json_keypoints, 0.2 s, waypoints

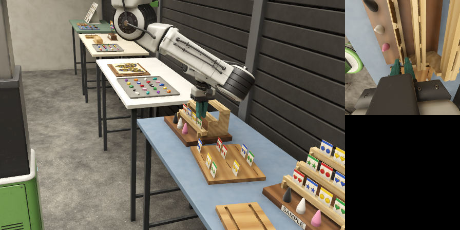R 674 159 122, 0 0 -100, 100 -1 0, 14. Base. Camera 50 -1043 671, 35 86 -38, 93 -36 5
{"arm": {"points": [673.9, 158.7, 242.0, 656.9, 159.2, 122.0, 690.7, 159.0, 122.0]}, "base": [0.0, 0.0, 0.000]}

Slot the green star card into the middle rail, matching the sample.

{"arm": {"points": [664.0, 125.4, 255.7, 642.1, 126.4, 135.7, 685.9, 125.2, 135.7]}}
